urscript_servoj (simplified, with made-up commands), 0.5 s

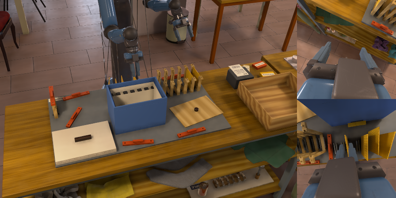R joints 6 14 108 -3 -96 6, 585 -278 148, 43 -10 -90, -21 -98 0, 17. L joints 0 -28 142 0 -74 0, 392 216 142, 64 0 -77, 0 -100 0, 94. Torso joints 692. Base. Camera 1831 -1006 1200, -64 42 -65, 53 85 2
right: servoj([0.0991, 0.2414, 1.8866, -0.0535, -1.6794, 0.0979])
right: rq_move(209)
left: servoj([0.0009, -0.4879, 2.4766, 0.0011, -1.2901, -0.0012])
left: rq_move(0)
set_torso([0.692])
set_base([0.000, 0.000, 0.0000])

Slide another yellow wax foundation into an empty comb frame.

right: servoj([0.0958, 0.2056, 1.8345, -0.0518, -1.5897, 0.1152])
